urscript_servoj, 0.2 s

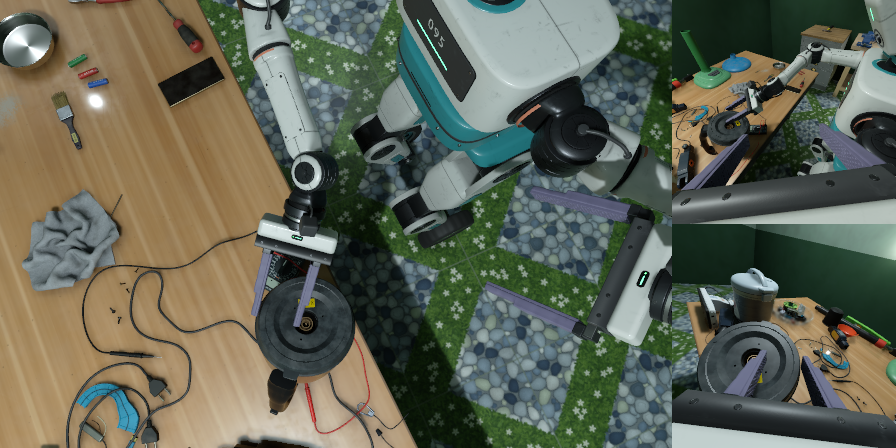R joints 90 -5 -100 79 -145 40 63, 564 263 259, 61 64 -47, 76 -64 11, 64. L joints 83 124 -38 115 -22 93 -31, 221 339 499, 39 -67 -63, -79 -59 13, 128. Torso joints 321. Camera 488 330 1132, -10 -18 -98, -90 44 0
servoj([1.5677, -0.0880, -1.7417, 1.3834, -2.5391, 0.6995, 1.1006]) # right
rq_move(128) # right
servoj([1.4491, 2.1705, -0.6712, 2.0139, -0.3788, 1.6286, -0.5488]) # left
rq_move(0) # left
set_torso([0.321])

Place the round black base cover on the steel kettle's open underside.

servoj([1.5666, -0.0881, -1.7420, 1.3847, -2.5464, 0.7018, 1.1019]) # right
rq_move(98) # right
